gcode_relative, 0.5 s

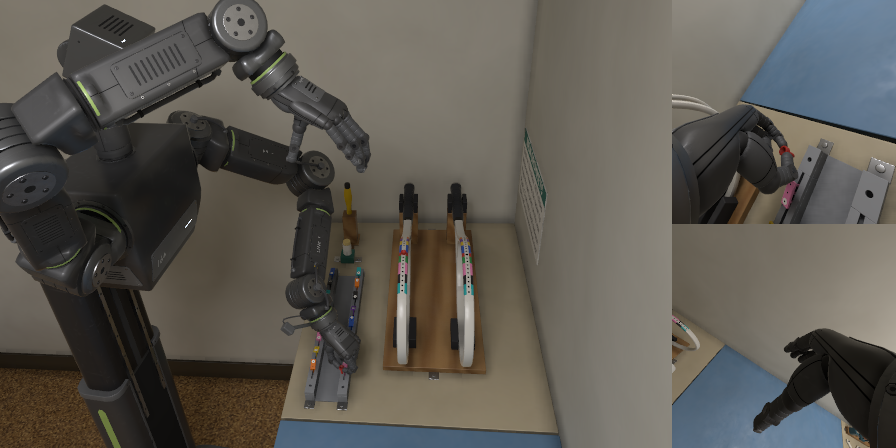R 484 -144 722, 0 0 -100, 100 0 0, 81, tips 13 -10 103, 18 89 104, 3 90 105, -11 90 102, -24 88 86. L 416 51 79, 0 -1 -100, -91 42 0, 1, tips 14 -28 90, 15 -47 91, 5 -37 54, -8 -33 49, -18 -33 44. Base. Camera 683 -836 1097, -23 80 -56, 97 22 -8

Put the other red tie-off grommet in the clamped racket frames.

T2 G91 G1 X19.1 Y41.4 Z109.5 A-8.3 B4.0 C3.6 S0.0
T2 M100 (middle) 0.0 -1.0 -0.7
T2 M100 (ring) 0.1 -0.9 -0.7
T2 M100 (little) -0.2 -1.0 -0.6
